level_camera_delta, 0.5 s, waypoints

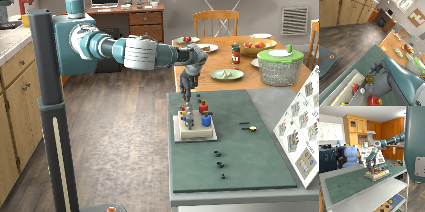R 78 628 1701, 0 100 -1, -17 1 99, 31, tips 15 24 124, 23 70 125, 6 70 125, -10 40 66, -22 39 59. Base. Camera 1548, -2 36 93, 100 5 0

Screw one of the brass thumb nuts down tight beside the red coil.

R501500500500377501499t500500500i500500500m500500499r500500500l500500500 B500500500
